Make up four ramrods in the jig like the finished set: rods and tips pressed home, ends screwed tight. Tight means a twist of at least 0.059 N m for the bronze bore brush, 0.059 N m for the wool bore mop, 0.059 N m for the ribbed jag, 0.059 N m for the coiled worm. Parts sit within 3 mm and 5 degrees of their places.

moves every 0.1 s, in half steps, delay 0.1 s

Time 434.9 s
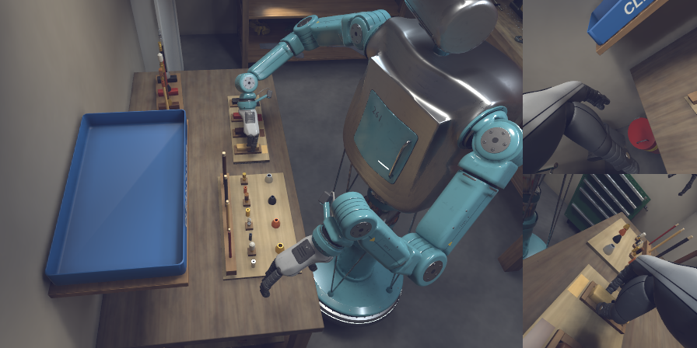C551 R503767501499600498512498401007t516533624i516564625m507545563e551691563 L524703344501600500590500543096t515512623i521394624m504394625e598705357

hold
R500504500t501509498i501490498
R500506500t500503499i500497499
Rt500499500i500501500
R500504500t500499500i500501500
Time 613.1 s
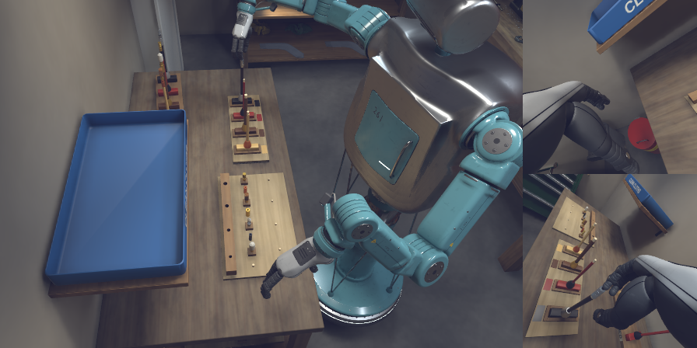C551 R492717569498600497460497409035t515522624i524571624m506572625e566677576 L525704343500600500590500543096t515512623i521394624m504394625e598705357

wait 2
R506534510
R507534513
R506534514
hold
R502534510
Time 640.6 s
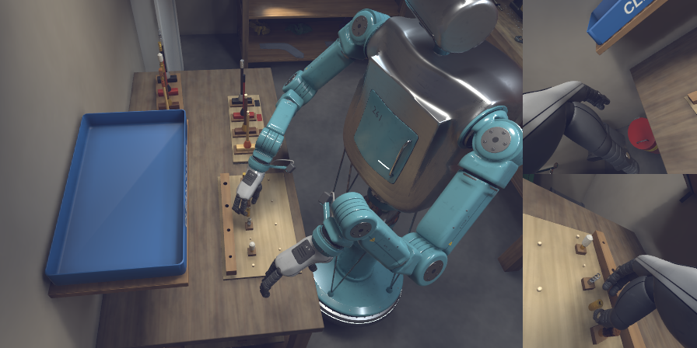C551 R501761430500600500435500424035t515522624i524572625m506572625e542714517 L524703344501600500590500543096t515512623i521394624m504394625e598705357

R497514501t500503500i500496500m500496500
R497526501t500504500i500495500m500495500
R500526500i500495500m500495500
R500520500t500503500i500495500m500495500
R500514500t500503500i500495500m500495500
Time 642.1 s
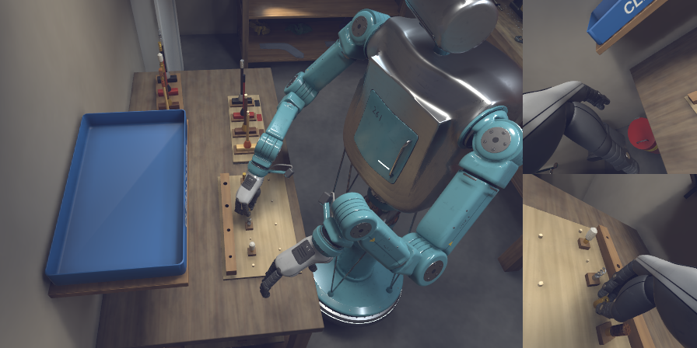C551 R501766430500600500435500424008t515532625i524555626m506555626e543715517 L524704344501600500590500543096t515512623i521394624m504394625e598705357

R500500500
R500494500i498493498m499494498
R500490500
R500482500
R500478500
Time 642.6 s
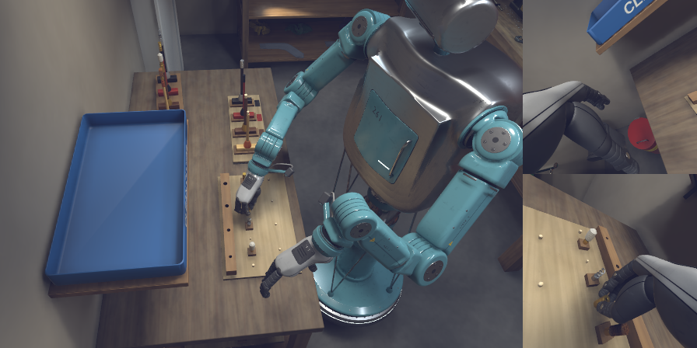C551 R501765430500600500435500424005t516535624i524555626m506554625e543715517 L524704344501600500590500543096t515512623i521394624m504394625e598705357

R500476500
R500480500
R499488497
R498496499
hold
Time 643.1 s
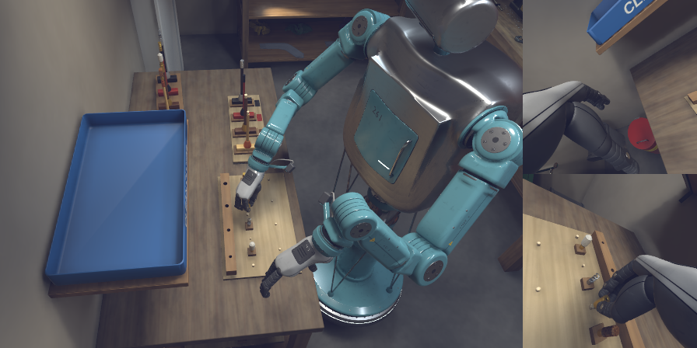C551 R501760430500600500435500424005t516535624i524555626m505554625e542714517 L524704344501600500590500543096t515512623i521394624m504394625e598705357

hold
R501472507500496500500
R500444518500492500500
R499428542500480500500
R498426566501468498500
R496422579501462498500t499511497
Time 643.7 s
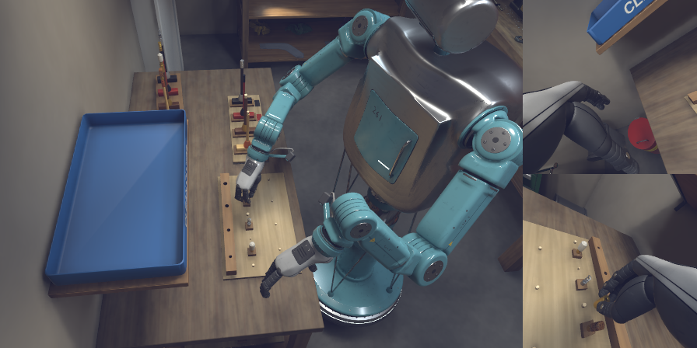C551 R501751435500600500441500419005t516535624i524555626m505554625e539711523 L524704344501600500590500543096t515512623i521394624m504394625e598705357

R497422581500460500500
R497424581500460500500
R497424581501462498500
R497424581501462498500
R497424581499460497500
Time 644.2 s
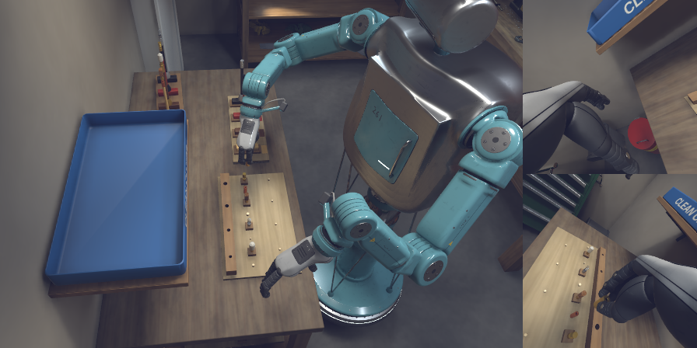C551 R500730456499600500473500404005t515535624i524555626m505554625e533694545 L524704344501600500590500543096t515512623i521394624m504394625e598705357

R496426583499460497500
R495432585501460498500
R494444589500460500500
R494456593500462500500
R494472596501464498500
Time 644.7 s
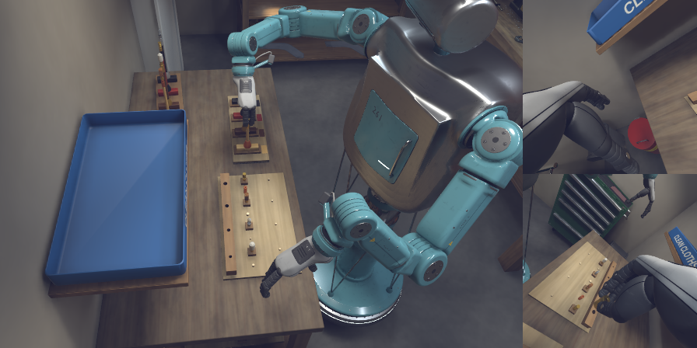C551 R499712479500600500509500400005t515535624i524555626m505554625e535677559 L524704344501600500590500543096t515512623i521394624m504394625e598705357

R493488595501464498500
R493498595501466498500
R493502595500466500500
R494502593500468500500
R494502589503470499500
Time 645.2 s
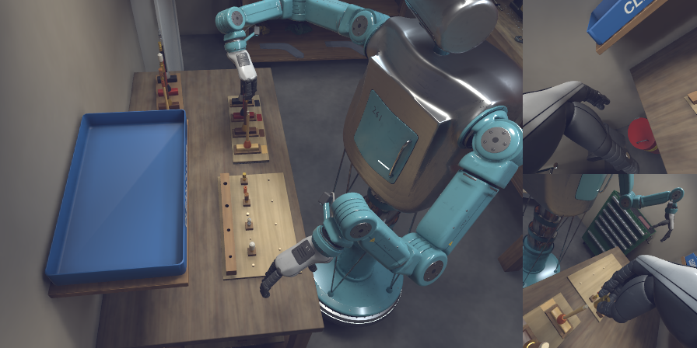C551 R498708504500600500541500409005t515535624i524555626m505554625e541666567 L524704344501600500590500543096t515512623i521394624m504394625e598705357

R494502575503474499500
R496502556500480500500
R500502531500488500500
hold
hold
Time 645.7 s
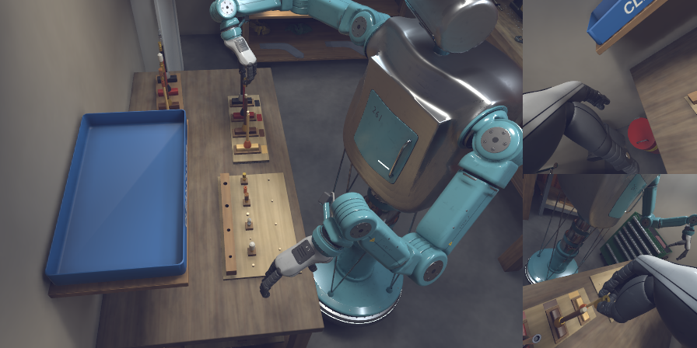C551 R497709521500600499559499419005t515535624i524555626m505554625e542662569 L524704344501600500590500543096t515512623i521394624m504394625e598705357

R498500499
hold
R500502500
R502516501499500497500
R502530501496500496500t498511496
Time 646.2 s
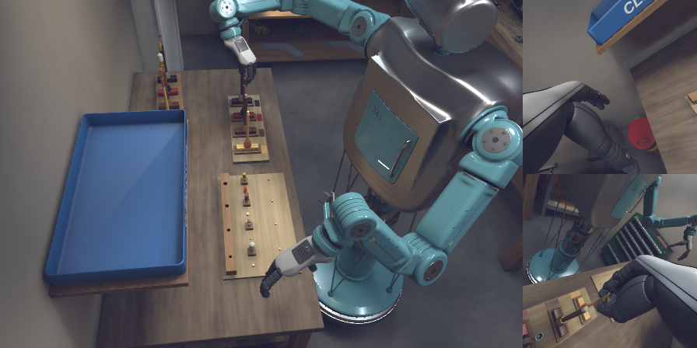C551 R497709521500600500559500419005t515535624i524555626m505554625e542663569 L524704344501600500590500543096t515512623i521394624m504394625e598705357

R500536500
R499534502
R500524500t499509498i499494498m501496498
R500514500t500507498i499495498m501497498
R500508500
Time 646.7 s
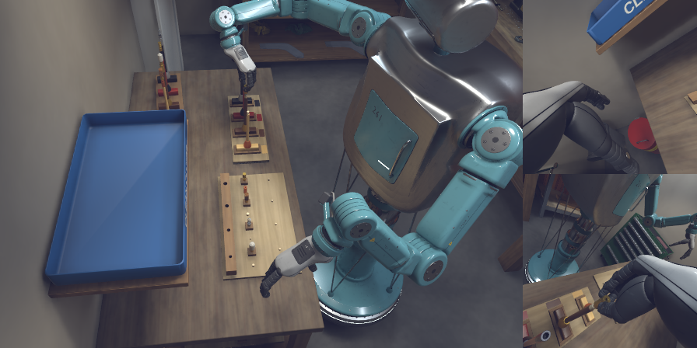C551 R497717521502600498559497419005t514534624i524554625m506554625e542666568 L524704344501600500590500543096t515512623i521394624m504394625e598705357

R500506500
R500506500
R500506500
R500506500
R500504500
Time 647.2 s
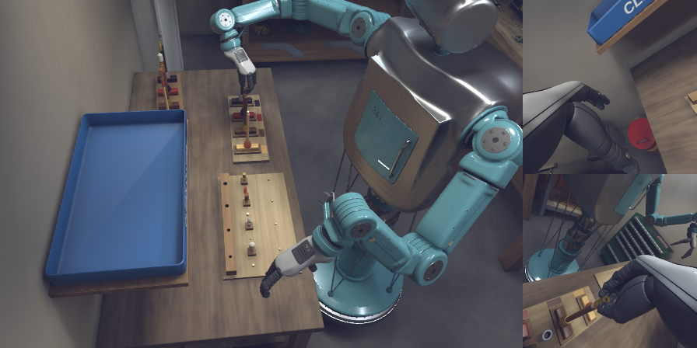C551 R497719521502600498559497419006t514534624i524554625m507555625e542667568 L524704344501600500590500543096t515512623i521394624m504394625e598705357

Rt501509497
Rt501510497m499496498
Rt501511497i499495498m499495498
Rt501512497i499494498
R500502500500504500500
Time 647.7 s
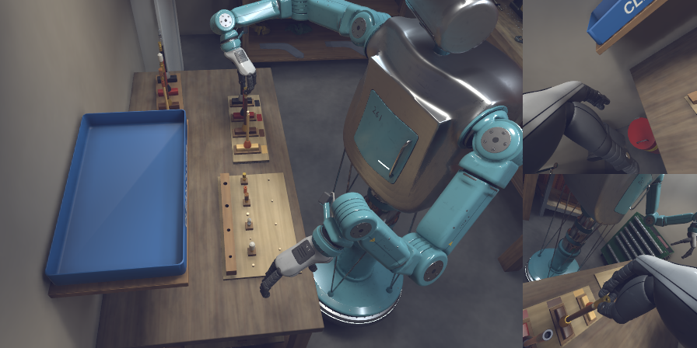C551 R497719521502600498559497419005t514534624i524554625m506555625e542667568 L524704344501600500590500543096t515512623i521394624m504394625e598705357

R500502500500530500500
R500504500500556500500t502511496m500494497
R500502500499568502500e525366522 Le500502500
R498502499499570502500
R497504501500572500500
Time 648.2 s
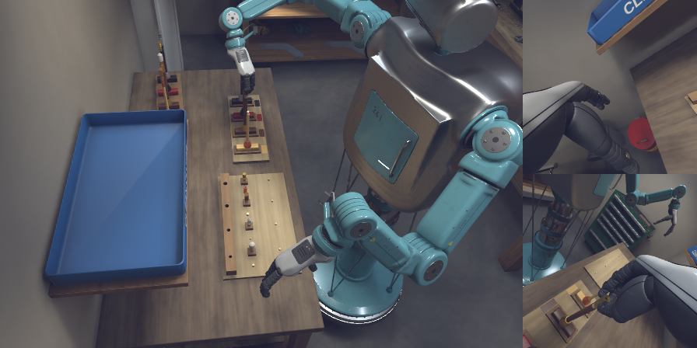C551 R497719521501600498530497405005t515535624i525554625m506555625e546650572 L524703344501600500590500543096t515512623i521394624m504394625e598705357

R499504502500572500500e530432502
R500504504500572500500e537456507
R501504503497568501500e538472510
R500504500497542501500
hold
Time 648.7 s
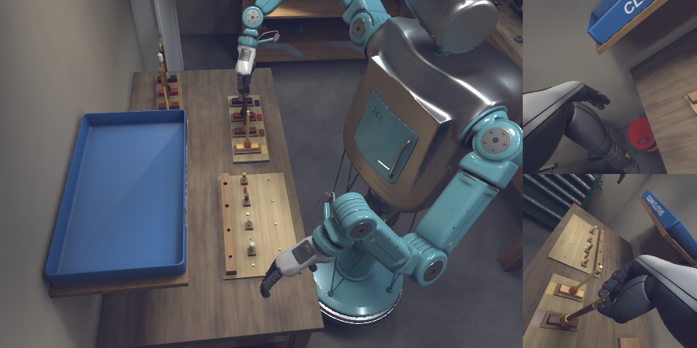C551 R497720521499600498466497406005t515535623i525554625m506555625e555632573 L524703344501600500590500543096t515512623i521394624m504394625e598705357

R498504499500502500500i498493497m500495498
hold
hold
R502502501500480500500
R502502501500458500500
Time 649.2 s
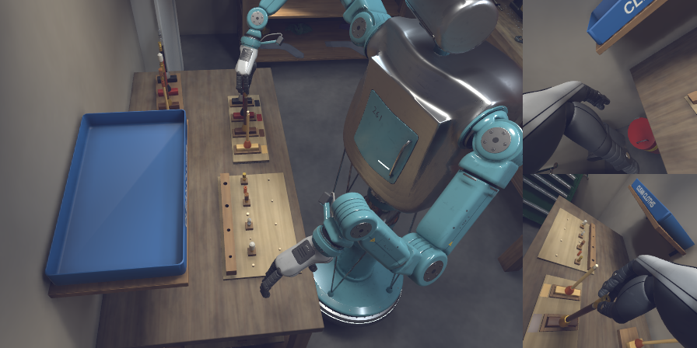C551 R497720521498600497459497409005t515535623i524554625m507555625e556631573 L524704344501600500590500543096t515512623i521394624m504394625e598705357

R500502500500438500500
R501502498500422500500
R501502498500414500500
R500502500501424498500
R499504502501480498500
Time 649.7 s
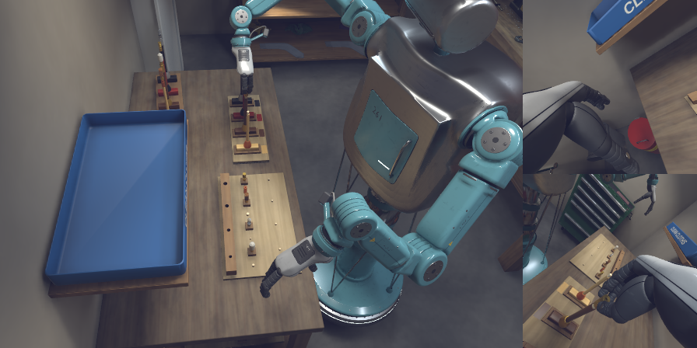C551 R497719521500600497516497401005t515535624i524554625m507554625e549646574 L524704344501600500590500543096t515512623i521394624m504394625e598705357

R500506500500540500500
R502506501502572501500
R502504501500580500500
R501506503500574500500
R499506502500560500500
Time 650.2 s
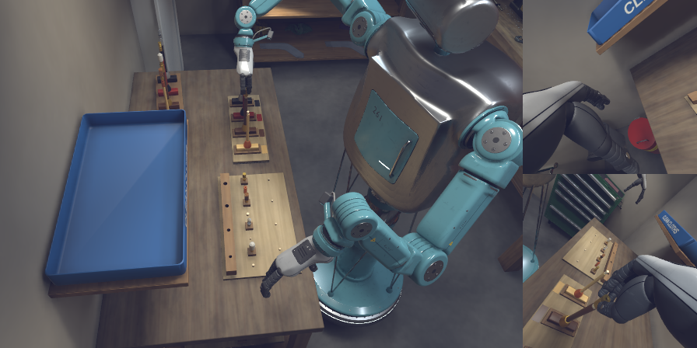C551 R497720521499600497487497401005t515535624i524554625m507555625e553638574 L524703344501600500590500543096t515512623i521394624m504394625e598705357

R500504500500534500500
R502504501498512499500
Rt503511497
R500504500500500500500
hold
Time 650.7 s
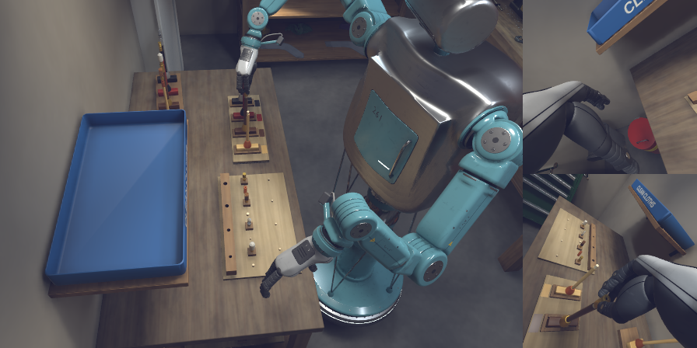C551 R497720521499600497459497409005t515535624i524554625m507555625e556632574 L524704344501600500590500543096t515512623i521394624m504394625e598705357

hold
R500504500498500499500
R499502502495496497500
R499500502492484498500
R499500502494468499500
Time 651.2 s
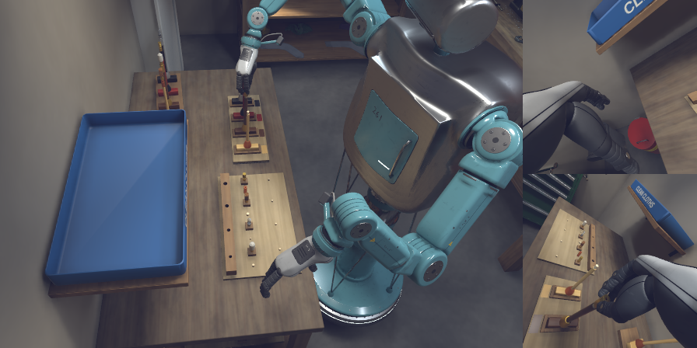C551 R497720521499600496460496409005t516534624i525554625m507554625e556632574 L524704344501600500590500543096t515512623i521394624m504394625e598705357

R500500500496444498500
R501502498498424499500
R498504499500416500500
R500504500500426500500
R500504500501480498500t499511496
